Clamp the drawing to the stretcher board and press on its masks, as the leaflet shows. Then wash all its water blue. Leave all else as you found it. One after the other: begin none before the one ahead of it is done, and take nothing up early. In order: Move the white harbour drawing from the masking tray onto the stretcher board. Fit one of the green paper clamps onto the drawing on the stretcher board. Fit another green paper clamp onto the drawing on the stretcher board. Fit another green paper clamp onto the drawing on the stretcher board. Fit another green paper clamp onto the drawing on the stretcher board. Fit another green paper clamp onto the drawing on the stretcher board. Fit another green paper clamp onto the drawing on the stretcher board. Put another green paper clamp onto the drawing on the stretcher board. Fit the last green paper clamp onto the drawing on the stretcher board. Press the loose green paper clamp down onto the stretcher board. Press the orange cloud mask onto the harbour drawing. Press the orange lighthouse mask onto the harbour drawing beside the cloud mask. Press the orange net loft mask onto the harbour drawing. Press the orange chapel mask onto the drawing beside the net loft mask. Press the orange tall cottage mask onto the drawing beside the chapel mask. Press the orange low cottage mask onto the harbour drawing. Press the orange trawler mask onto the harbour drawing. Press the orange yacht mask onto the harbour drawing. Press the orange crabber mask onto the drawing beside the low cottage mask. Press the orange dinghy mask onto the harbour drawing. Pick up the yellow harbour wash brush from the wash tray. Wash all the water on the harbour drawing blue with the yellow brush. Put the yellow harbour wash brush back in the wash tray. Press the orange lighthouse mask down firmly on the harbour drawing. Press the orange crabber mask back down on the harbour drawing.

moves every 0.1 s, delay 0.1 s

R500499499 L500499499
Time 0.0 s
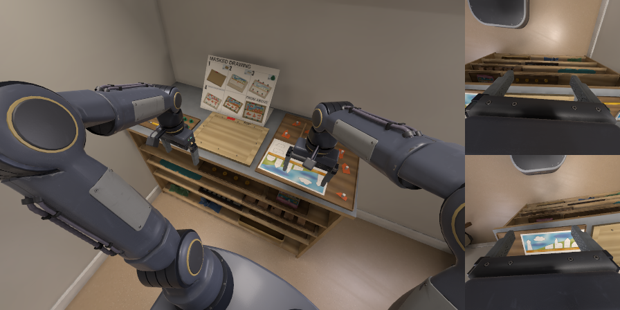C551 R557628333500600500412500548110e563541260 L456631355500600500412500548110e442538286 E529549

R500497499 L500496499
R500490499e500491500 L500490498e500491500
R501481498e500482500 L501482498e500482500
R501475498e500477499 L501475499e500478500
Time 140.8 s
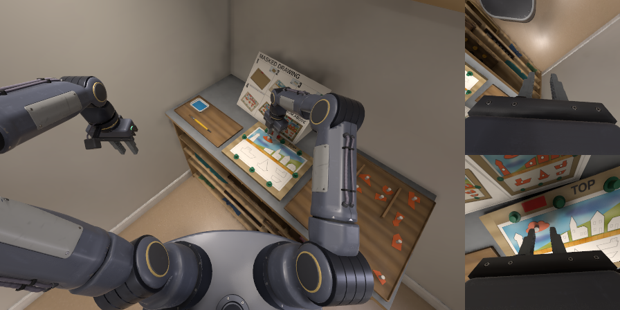C558 R552679393500600500550500414028e565578326 L416629336500600500400500500030e417538265 E500556

R543500465500509500500
R544501464500509500500
R544501464500509500500
R543501464500509500500
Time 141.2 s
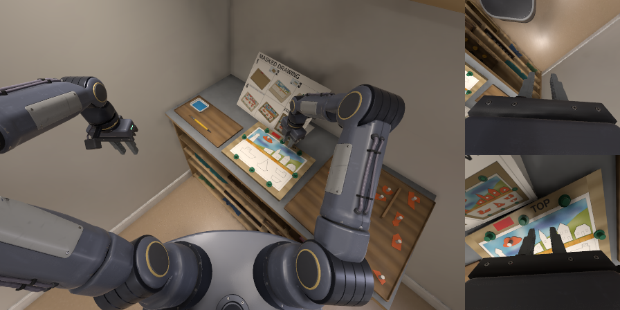C558 R569679379500600500539500408028e575568318 L416629336500600500400500500030e417538265 E500556

R542500465500509500500
R543500465500509500500
R543501465500509500500
R544501464500509500500
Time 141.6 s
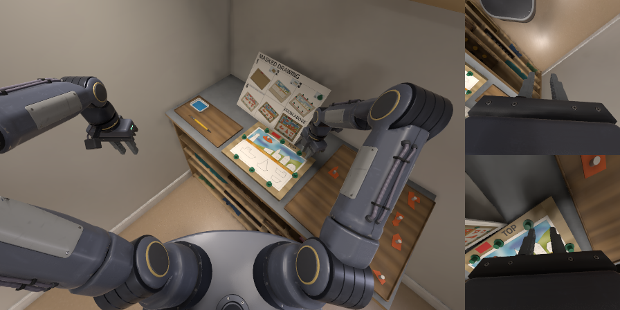C558 R587679364500600501526501403028e585563309 L416629337500600500400500500030e417538265 E500556

R543500464500509500500
R543500464499509500500
R541501466500509500500
R543501465500510500500
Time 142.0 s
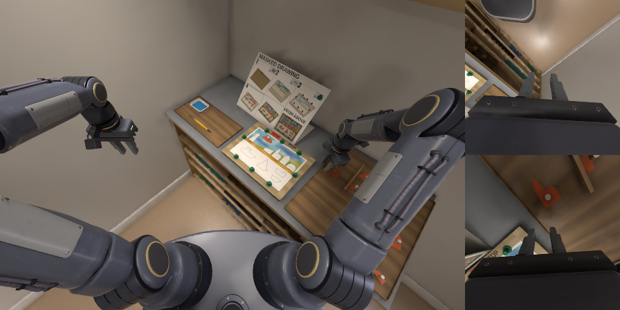C558 R606680349500600500513500401028e594561300 L416629337500600500400500500030e417538265 E500556

R543501464500509500500
R543500465500509500500
R543500465500509500500
R543500465500509500500
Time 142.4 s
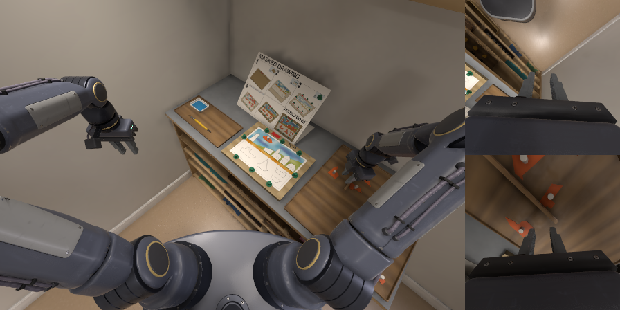C558 R622681336500600500501500400028e600560293 L416629337500600500400500500030e417538265 E500556

R541501465500509500500e513504486
R541501465500509500500e513505487
R543500465500509499500
R543501465500509499500
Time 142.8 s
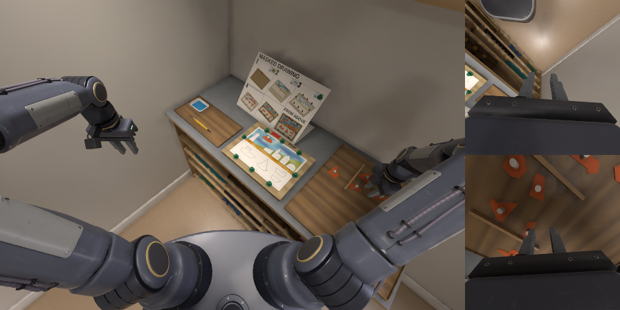C558 R642681320500600500485500401028e608562284 L416629337500600500400500500030e417538265 E500556

R542501465500509500500
R541501465500509500500
R534500471500507500500
R528500476500506500500
